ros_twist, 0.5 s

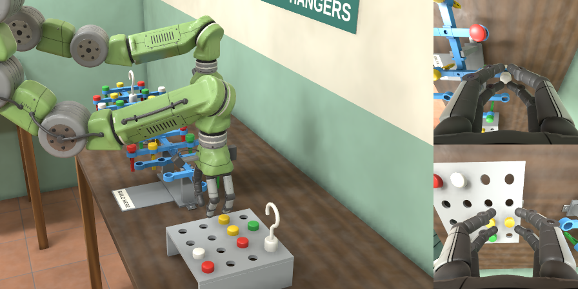R 471 -342 953, 0 1 -100, -1 100 1, 31, tips 18 -24 147, 18 24 147, -18 24 147, -18 -23 146. L 608 43 987, 0 0 -100, 100 1 0, 3, tips 18 9 147, 18 -9 147, -18 -9 146, -18 10 147. Base. Camera 76 -1335 1584, 34 84 -41, 93 -38 0

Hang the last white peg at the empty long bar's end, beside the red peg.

right_twist: {linear: {x: -0.085, y: -0.154, z: -0.036}, angular: {x: 0.00, y: 0.00, z: 0.00}}
right_gripper: {position: 0.031}
right_thumb: {thumb_x: 0.000, thumb_y: 0.000, thumb_z: 0.000}
right_index: {index_x: 0.000, index_y: 0.000, index_z: 0.000}
right_middle: {middle_x: 0.000, middle_y: 0.000, middle_z: 0.000}
right_ring: {ring_x: 0.000, ring_y: 0.000, ring_z: 0.000}
left_twist: {linear: {x: 0.001, y: -0.001, z: 0.001}, angular: {x: 0.00, y: 0.00, z: 0.00}}
left_gripper: {position: 0.003}
left_thumb: {thumb_x: 0.000, thumb_y: 0.000, thumb_z: 0.000}
left_index: {index_x: 0.000, index_y: 0.000, index_z: 0.000}
left_middle: {middle_x: 0.000, middle_y: 0.000, middle_z: 0.000}
left_ring: {ring_x: 0.000, ring_y: 0.000, ring_z: 0.000}
cmd_vel: {linear: {x: 0.000, y: 0.000}, angular: {z: 0.000}}
